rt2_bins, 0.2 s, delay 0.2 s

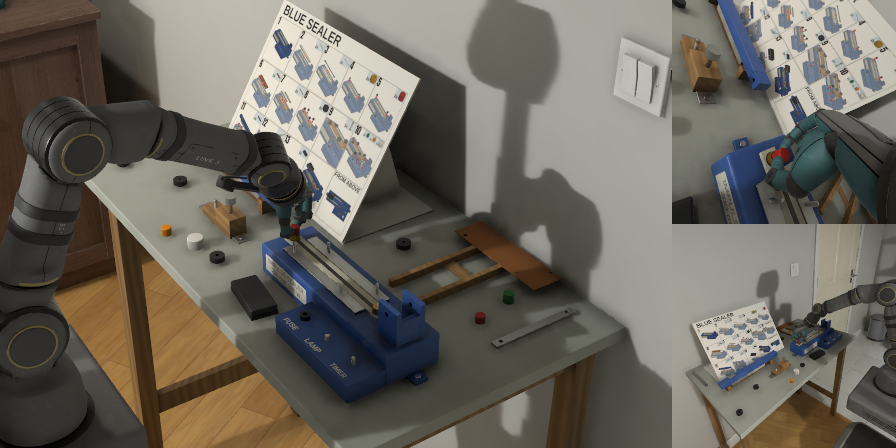R 527 88 70, 0 0 -100, 86 51 0, 5, tips 15 25 91, 15 49 93, 6 38 53. Base. Camera -208 -1176 1018, 45 71 -54, 84 -54 0

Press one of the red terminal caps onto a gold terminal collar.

0 128 128 132 128 128 128 221 128 126 128 128 130 128 128 128 128 128 128 128
